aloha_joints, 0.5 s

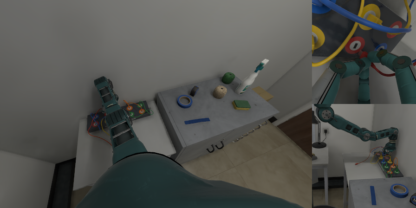R joints -17 55 45 -8 -102 -77, 617 225 95, -2 52 -85, -3 85 52, 7, tips 0 4 148, 14 8 152, -14 8 152. Torso joints 652. Base. Camera 103 -17 740, 59 -14 -79, -23 -97 0
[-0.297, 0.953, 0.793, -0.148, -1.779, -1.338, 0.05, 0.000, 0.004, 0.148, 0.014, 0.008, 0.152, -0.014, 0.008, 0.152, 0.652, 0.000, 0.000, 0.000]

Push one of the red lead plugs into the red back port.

[-0.297, 0.954, 0.793, -0.148, -1.779, -1.338, 0.00, 0.000, 0.012, 0.142, -0.008, -0.002, 0.138, 0.009, -0.001, 0.138, 0.652, 0.000, 0.000, 0.000]
